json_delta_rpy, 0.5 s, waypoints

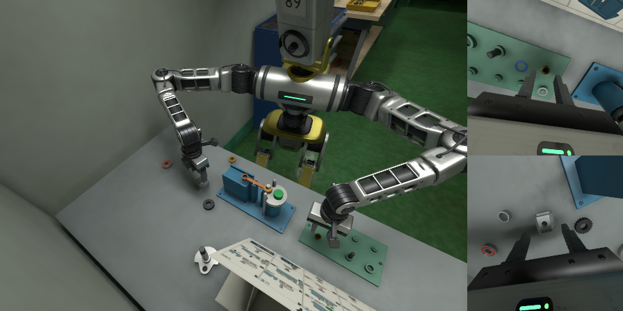R 371 -284 80, 0 0 -100, 45 89 0, 63. L 432 191 63, -1 0 -100, -11 -99 0, 36. Base. Camera 786 74 764, -60 -29 -75, -38 92 -5

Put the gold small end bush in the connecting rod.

{"right": {"position": {"x": 0.2, "y": -0.1, "z": -0.1}}, "left": {"position": {"x": 1.5, "y": -0.1, "z": -29.0}, "rotation": {"roll": 0.0, "pitch": 0.1, "yaw": 0.0}}, "base": {"forward": -0.2, "left": 0.0, "turn_left": 0.0}}
